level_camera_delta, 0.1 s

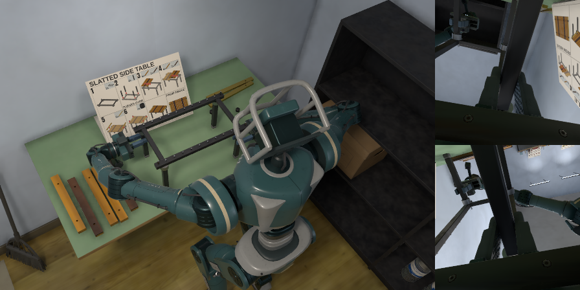R 174 1282 960, -86 0 -51, 51 -1 -86, 19. L -206 1284 953, 86 0 52, -52 0 86, 19. Base. Camera 1416, 6 81 59, 100 -7 0

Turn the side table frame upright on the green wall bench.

R501499500501499501481 L500499500500499501481
